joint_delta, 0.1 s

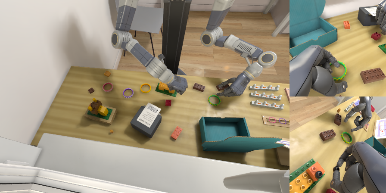R joints 15 38 -61 75 64 -74 -59, 429 49 833, 1 1 -100, -15 99 0, 3, tips 18 33 106, 18 58 108, 6 44 63, -10 42 56, -22 41 51. L joints 22 9 25 87 46 -99 -43, 393 277 820, -13 -56 -82, -97 24 -1, 23, tips 16 -20 124, 15 -74 126, 6 -43 74, -10 -40 66, -21 -39 59. Torso joints 617. Base. Camera 869 -10 1521, -48 -14 -87, -16 98 -7

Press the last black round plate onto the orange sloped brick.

R572455478604470445527497t500505496i501493497m500500500r500500500l500500500 L500500500500499501500499t500500500i500500500m500500500r500500500l500500500 B500500500
